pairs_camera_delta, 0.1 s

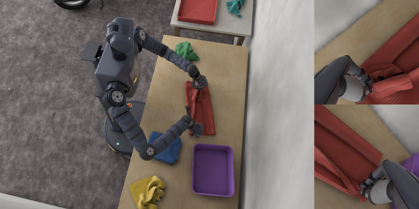R 246 178 1665, -17 45 88, 99 6 15, 0, tips 14 39 124, 21 50 125, 4 50 125, -13 47 122, -27 48 109. L 300 -114 1784, -14 43 89, -99 -13 -9, 0, tips 15 -36 124, 21 -49 125, 5 -48 124, -13 -46 122, -28 -49 110. Base. Camera 2382, -2 -45 -89

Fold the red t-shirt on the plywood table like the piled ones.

R: position x=+2 y=+1 z=+2 rotation rx=+0.0 ry=-0.6 rz=+0.3 thumb thumb_x=+6 thumb_y=+35 thumb_z=-18 index index_x=-2 index_y=-19 index_z=-10 middle middle_x=+1 middle_y=-10 middle_z=-6 ring ring_x=+0 ring_y=+1 ring_z=+0 little little_x=+0 little_y=+1 little_z=+0 | L: position x=+5 y=+5 z=+10 rotation rx=-0.3 ry=-0.1 rz=+0.6 thumb thumb_x=+5 thumb_y=-35 thumb_z=-17 index index_x=-3 index_y=+21 index_z=-10 middle middle_x=+0 middle_y=+7 middle_z=-4 ring ring_x=+0 ring_y=-1 ring_z=+0 little little_x=+0 little_y=+0 little_z=+0 | base forward=+0 left=+0 turn_left=+0.0
